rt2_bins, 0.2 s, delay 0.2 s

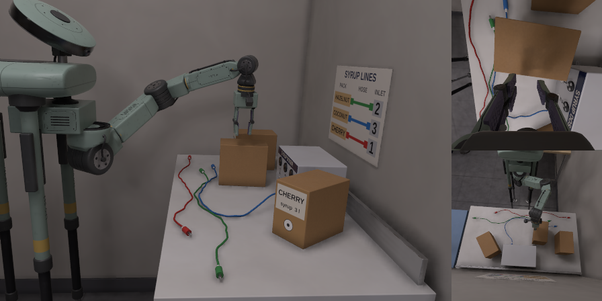R 758 159 233, 0 10 -100, 100 4 0, 39. Base. Camera 542 -1194 500, 11 96 -25, 99 -10 5

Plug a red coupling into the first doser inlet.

0 105 166 124 133 128 126 190 128 128 128
